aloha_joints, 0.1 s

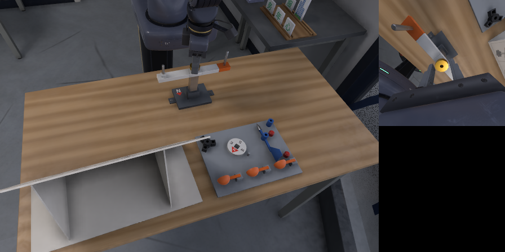R joints -1 23 117 -1 41 -67, 367 4 149, -1 -1 -100, 93 -36 0, 38. Torso joints 526. Base. Camera 909 -227 665, -53 23 -82, 31 95 7
[-0.019, 0.401, 2.038, -0.016, 0.711, -1.172, 0.35, 0.526, 0.000, 0.000, 0.000]

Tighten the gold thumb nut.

[-0.021, 0.396, 2.042, -0.021, 0.706, -1.629, 0.35, 0.526, 0.000, 0.000, 0.000]
